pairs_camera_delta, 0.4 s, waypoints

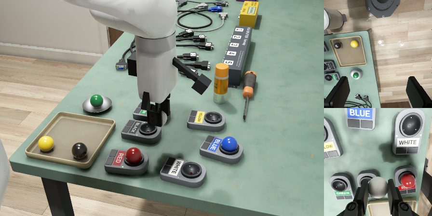R -7 4 806, 3 82 57, -39 54 -75, 32. L -370 -156 743, 3 82 57, -92 -20 34, 89. Camera 1364, -3 -82 -57

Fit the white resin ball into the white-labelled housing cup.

R: position x=+45 y=+47 z=-51 rotation rx=-0.1 ry=+0.1 rz=+0.2 grip=-32 | L: position x=+0 y=+0 z=+0
